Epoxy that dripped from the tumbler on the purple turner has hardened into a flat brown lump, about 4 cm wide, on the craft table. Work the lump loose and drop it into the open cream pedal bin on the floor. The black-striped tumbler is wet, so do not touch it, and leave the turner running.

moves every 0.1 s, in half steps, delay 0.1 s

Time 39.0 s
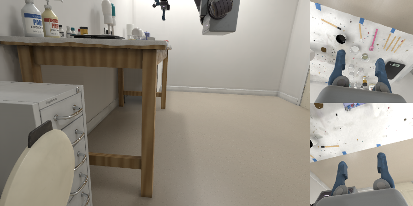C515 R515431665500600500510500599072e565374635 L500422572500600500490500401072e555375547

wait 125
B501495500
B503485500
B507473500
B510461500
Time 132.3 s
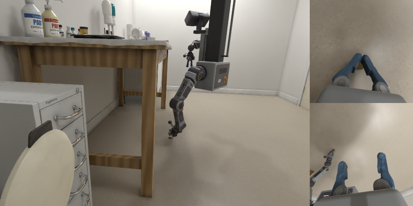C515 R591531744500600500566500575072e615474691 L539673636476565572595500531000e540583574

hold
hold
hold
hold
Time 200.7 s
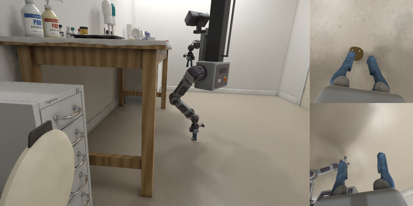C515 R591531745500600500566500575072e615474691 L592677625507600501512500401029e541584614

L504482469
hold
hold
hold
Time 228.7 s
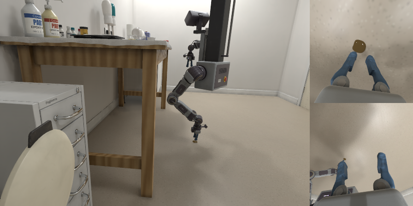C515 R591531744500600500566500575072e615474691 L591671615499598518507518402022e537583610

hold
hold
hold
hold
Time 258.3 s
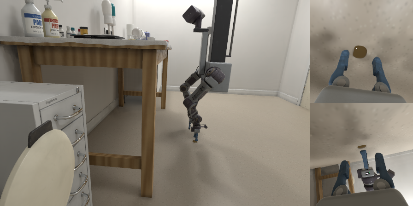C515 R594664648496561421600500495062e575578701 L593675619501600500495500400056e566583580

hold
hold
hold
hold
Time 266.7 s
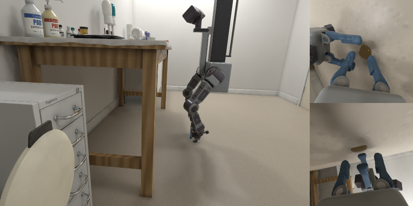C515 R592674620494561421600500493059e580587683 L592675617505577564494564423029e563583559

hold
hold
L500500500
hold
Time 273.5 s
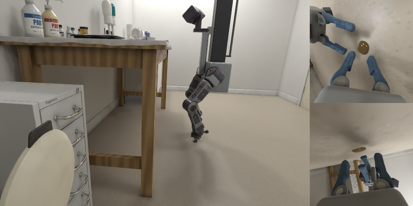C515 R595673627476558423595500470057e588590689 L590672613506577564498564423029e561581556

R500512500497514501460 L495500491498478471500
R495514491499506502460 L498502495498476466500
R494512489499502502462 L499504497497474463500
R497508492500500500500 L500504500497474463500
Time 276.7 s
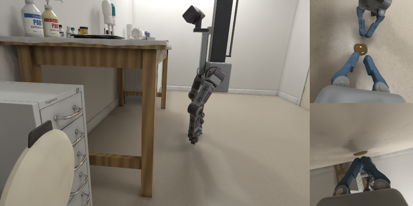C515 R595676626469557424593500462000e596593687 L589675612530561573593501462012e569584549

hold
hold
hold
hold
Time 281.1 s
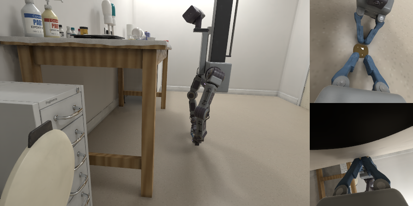C515 R593679624490557419599500487000e592592684 L592679614510561578599500487012e579589548

hold
hold
hold
hold
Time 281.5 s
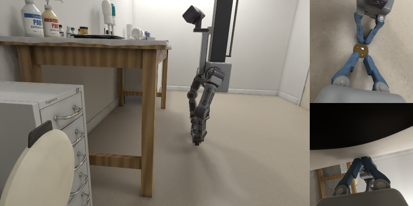C515 R593679624490557419599500487000e592592684 L592679614510561578599500487012e579589548

hold
hold
hold
hold
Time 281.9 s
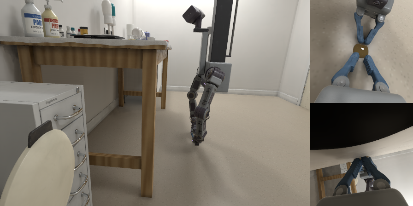C515 R593679624490557419599500487000e592592684 L592679614510561578599500487012e579589548

hold
hold
hold
hold
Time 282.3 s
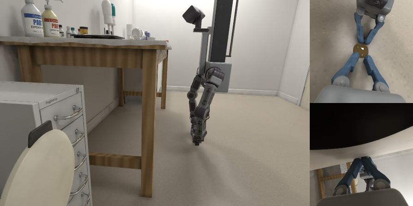C515 R593679624490557419599500487000e592592684 L592679614510561578599500487012e579589548

hold
hold
hold
hold
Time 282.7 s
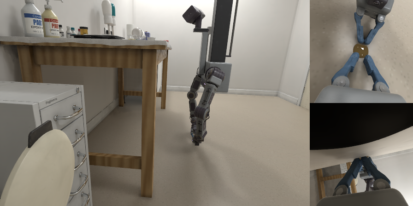C515 R593679624490557419599500487000e592592684 L592679614510561578599500487012e579589548

hold
hold
hold
hold
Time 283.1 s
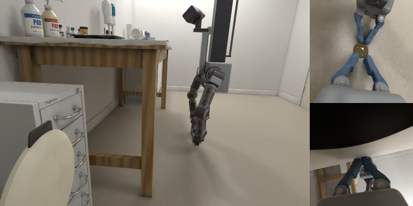C515 R593679624490557419599500487000e592592684 L592679614510561578599500487012e579589548

hold
hold
hold
hold
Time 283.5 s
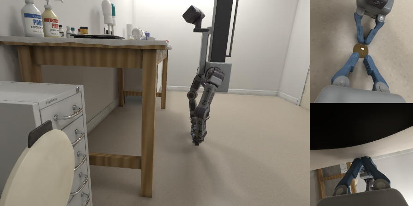C515 R593679624490557419599500487000e592592684 L592679614510561578599500487012e579589548

hold
hold
hold
hold
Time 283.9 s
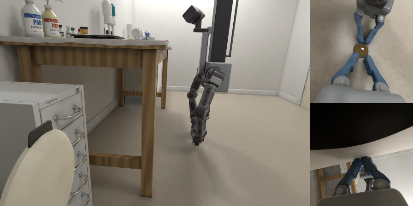C515 R593679624490557419599500487000e592592684 L592679614510561578599500487012e579589548

hold
hold
hold
hold
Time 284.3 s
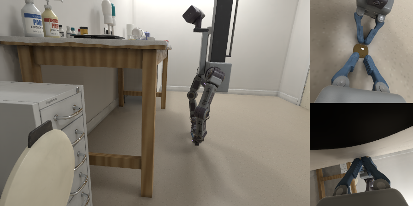C515 R593679624490557419599500487000e592592684 L592679614510561578599500487012e579589548

hold
hold
L499500502
R499500497 L498498504
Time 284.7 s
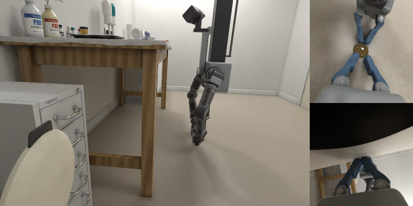C515 R593679624490557419599500487000e592592684 L592679614510561578599500487012e579589548

L499498506
R498500495 L498500508498498499500
R499502493 L499502506
R498502490 L500504504
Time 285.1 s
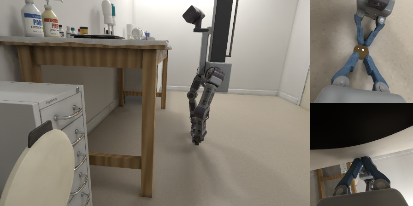C515 R593679624490557419599500487000e591592683 L592679616510562578599500488012e579589548

R500502491
R499502488
L501502498
hold
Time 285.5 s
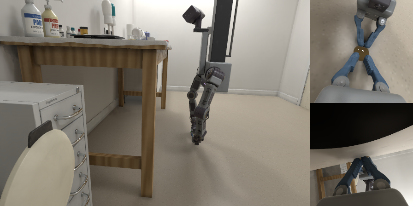C515 R593679623490557419599500487000e592592683 L592679616510562578599500488012e579590549

hold
hold
hold
hold
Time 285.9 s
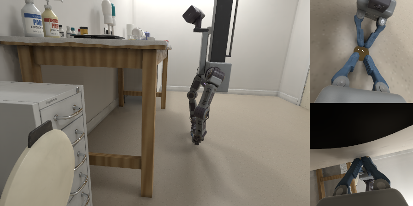C515 R593679623490557419599500487000e591592683 L592679616510562578599500488012e579590549

hold
hold
hold
hold
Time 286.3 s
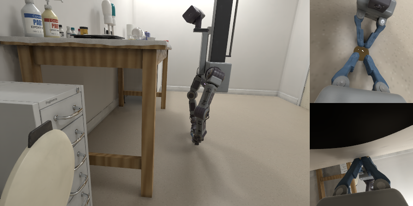C515 R593679623490557419599500487000e591592683 L592679616510562578599500488012e579590549

hold
hold
hold
hold
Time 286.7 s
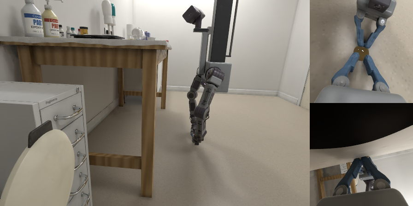C515 R593679623490557419599500487000e591592683 L592679616510562578599500488012e579590549

hold
R500500491
R499498488
R499494488
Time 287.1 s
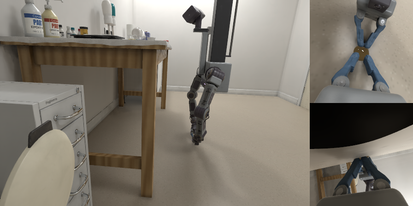C515 R593679623490557419599500487000e591592683 L592679616510562578599500488012e579590549

R499492488
R499490488
R499488488
R502486492
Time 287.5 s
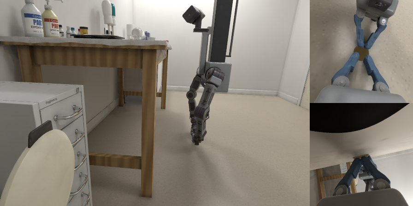C515 R592678622490557419599500487000e590591683 L592679616510562578599500488012e579590549

R500488496
R501492498
hold
hold
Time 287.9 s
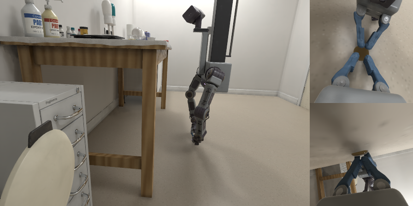C515 R592676621490557419599500487000e587590683 L592679616510562578599500488012e579590549

R500500500
hold
hold
hold
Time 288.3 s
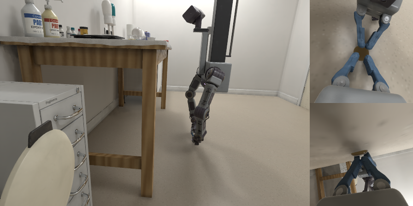C515 R592676621490557419599500487000e587590683 L592679616510562578599500488012e579590549

hold
hold
hold
hold
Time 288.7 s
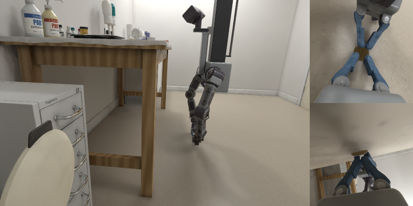C515 R592676621490557419599500487000e587590684 L592679616510562578599500488012e579590549

hold
hold
hold
hold
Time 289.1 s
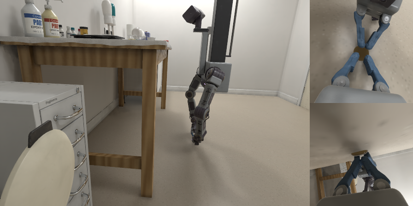C515 R592676621490557419599500487000e587590683 L592679616510562578599500488012e579590549

hold
hold
hold
hold
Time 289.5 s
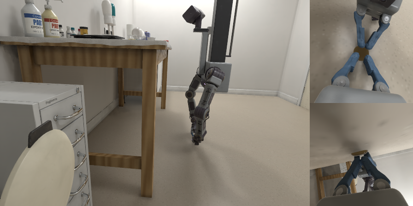C515 R592676621490557419599500487000e587590683 L592679616510562578599500488012e579590549

hold
hold
hold
hold
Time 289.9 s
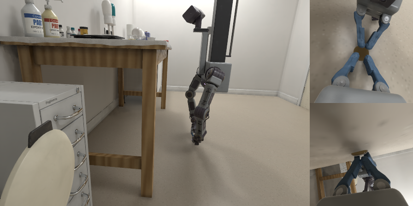C515 R592676621490557419599500487000e587590683 L592679616510562578599500488012e579590549

hold
hold
hold
hold
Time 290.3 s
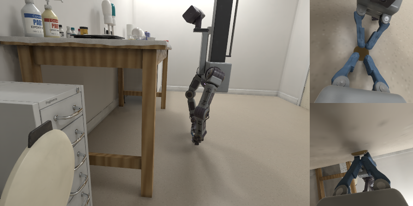C515 R592676621490557419599500487000e587590683 L592679616510562578599500488012e579590549

hold
hold
hold
hold
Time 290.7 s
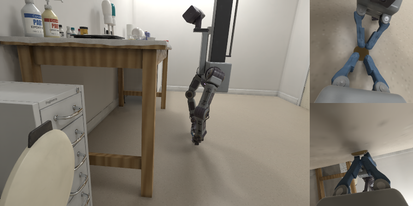C515 R592676621490557419599500487000e587590683 L592679616510562578599500488012e579590549

hold
hold
hold
hold
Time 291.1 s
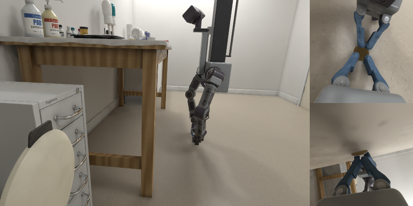C515 R592676621490557419599500487000e587590683 L592679616510562578599500488012e579590549

hold
hold
hold
hold
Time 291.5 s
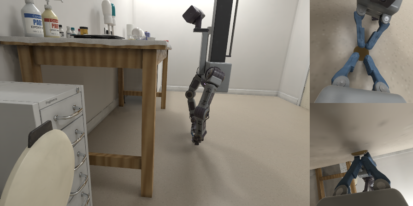C515 R592676621490557419599500487000e587590683 L592679616510562578599500488012e579590549

hold
hold
hold
hold
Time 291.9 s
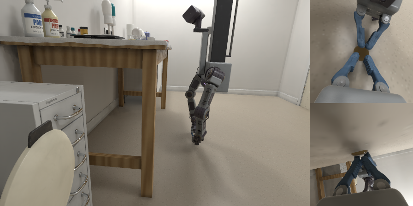C515 R592676621490557419599500487000e587590683 L592679616510562578599500488012e579590549

hold
hold
hold
hold
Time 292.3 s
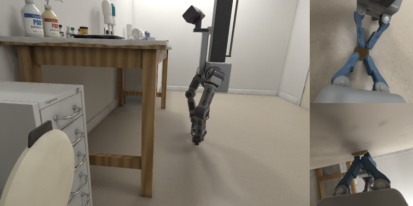C515 R592676621490557419599500487000e587590683 L592679616510562578599500488012e579590549

hold
hold
hold
hold
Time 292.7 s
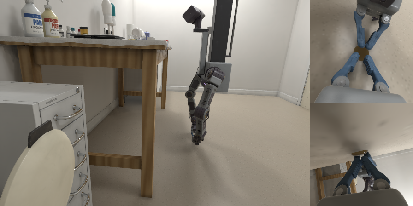C515 R592676621490557419599500487000e587590683 L592679616510562578599500488012e579590549

hold
hold
hold
hold
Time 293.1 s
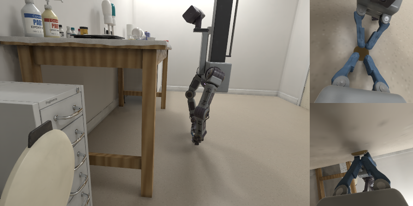C515 R592676621490557419599500487000e587590683 L592679616510562578599500488012e579590549

hold
hold
hold
hold
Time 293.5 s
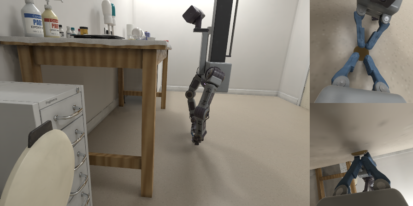C515 R592676621490557419599500487000e587590683 L592679616510562578599500488012e579590549

hold
hold
hold
hold
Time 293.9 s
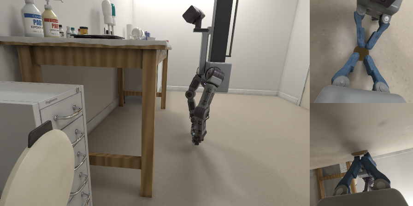C515 R592676621490557419599500487000e587590683 L592679616510562578599500488012e579590549

hold
hold
hold
hold
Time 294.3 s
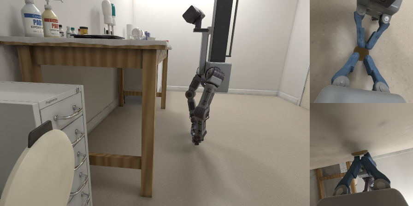C515 R592676621490557419599500487000e587590683 L592679616510562578599500488012e579590549

hold
hold
hold
hold
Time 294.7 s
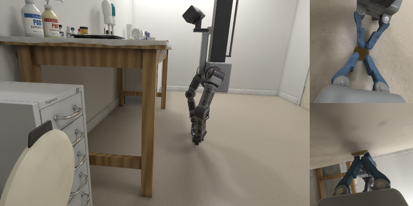C515 R592676621490557419599500487000e587590683 L592679616510562578599500488012e579590549

hold
hold
hold
hold
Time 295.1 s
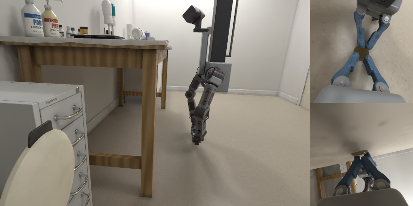C515 R592676621490557419599500487000e587590683 L592679616510562578599500488012e579590549

hold
hold
R500498504500500500540 L501500498
R501496512500500500540 L500496496
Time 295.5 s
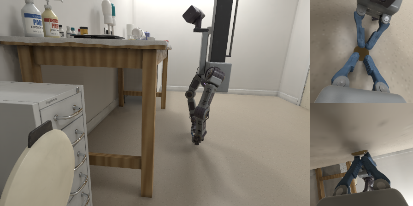C515 R592676621490557419599500487000e587590683 L592679616510562578599500488012e579590549

R503494526500500500540 L501488494
R506492536500500500540 L499482493499502502500
R505492546500500500540 L498478495498506504500
R506494554500500500540 L500480496497510505540
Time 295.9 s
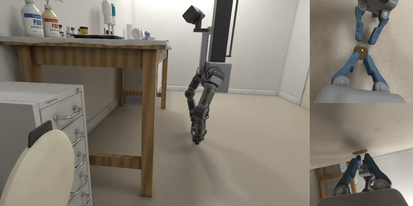C515 R593675625490557419599500487019e586589686 L592677615510562578599500487012e578589547

R505500551500500500536 L501486498493518510540
R507506547 L502492501490526513540
R506508536 L504498502485534517540
R504508524 L503502503484538519537
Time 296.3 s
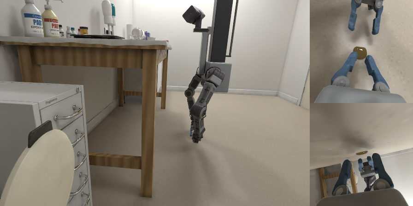C515 R594675634490557419599500487055e587588691 L592675615514566573597505476023e573586546

L502502505484540521500
R500502504 L502502505484540521500
L502502505483540523500
L502504505482540520500
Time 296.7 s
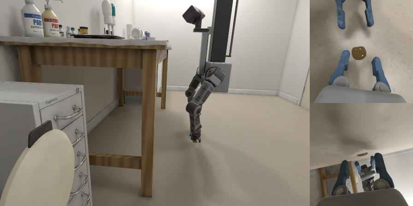C515 R595676636490557419599500487060e588589692 L592675616521575563587514454056e566583550

L502504505482540520500
L502504505482540520500
L500502504484540521500
L500502504484540521500
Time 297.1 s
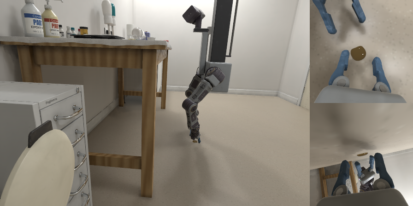C515 R595676636490557419599500487060e588589692 L593676616524585547569519430056e560580560

L500502504484540521500
L500502504481540522500
L499502506481540522500
L500502504481540522500
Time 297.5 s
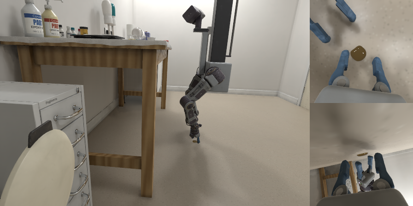C515 R594676636490557419599500487060e588589692 L593676617523591534551519416056e557578567

L500502504483540523500
L500502504484540521500
L499502506482540520500
L499502506481540522500
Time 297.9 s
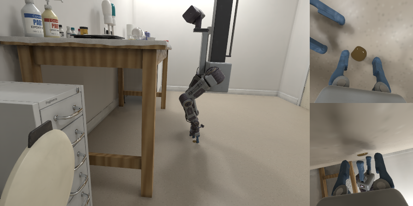C515 R595676636490557419599500487060e588589692 L593677618517596520527515405056e557577577

L499500506481538522500e521500554
L499500506484538521500
L500500504484534519500e528510530
L500500504485532517500e529512522
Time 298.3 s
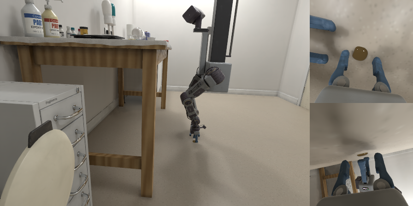C515 R595676636490557419599500487060e588589692 L592677619507599507502507400056e560576587

L501500503490524513500
L501500503491516509500e518510508
hold
hold
